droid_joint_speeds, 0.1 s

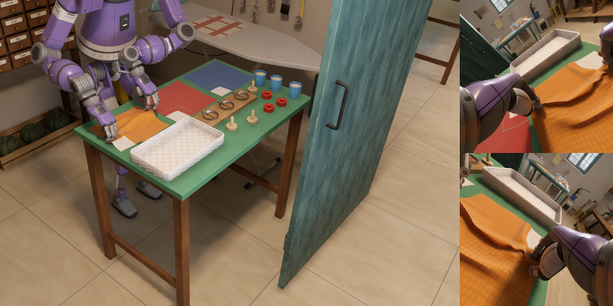R joints -11 25 17 114 33 -57 -6, 325 -349 817, 0 0 -100, 100 2 0, 16, tips 15 29 124, 21 61 125, 4 59 125, -12 61 121. L joints 58 -1 -95 97 7 -98 97, 320 -146 855, 0 0 -100, -100 -2 0, 0, tips 12 -59 117, 21 -48 122, 4 -66 125, -12 -57 122. Torso joints 511. Base. Camera 1549 -1184 1853, -47 63 -61, 77 63 5

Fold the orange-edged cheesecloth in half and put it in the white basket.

[0.00, 0.00, 0.00, 0.00, 0.00, 0.00, 0.00, 0.90, 0.001, 0.021, 0.000, 0.000, -0.012, 0.000, 0.000, -0.012, 0.000, -0.005, -0.012, 0.000, 0.00, 0.00, 0.00, 0.00, 0.00, 0.00, 0.00, 1.00, 0.000, 0.000, 0.000, 0.000, 0.000, 0.000, 0.000, 0.000, 0.000, 0.000, 0.000, 0.000, 0.000, 0.000, 0.000, 0.00]
